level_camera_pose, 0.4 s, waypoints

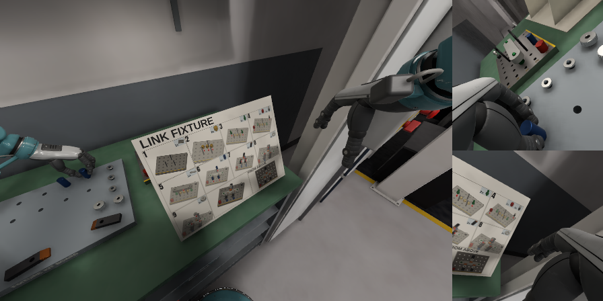R 217 198 237, 0 100 0, 3 0 100, 96, tips 15 -12 123, 21 106 124, 4 106 125. L -502 424 330, 0 100 0, -81 0 -58, 14, tips 15 -32 124, 21 -61 126, 4 -59 125. Base. Camera 476, 0 69 72, 100 0 0
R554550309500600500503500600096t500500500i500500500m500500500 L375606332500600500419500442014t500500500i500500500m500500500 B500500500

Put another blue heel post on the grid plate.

L381589334500600500419500441000t501492498i499506498m500502499
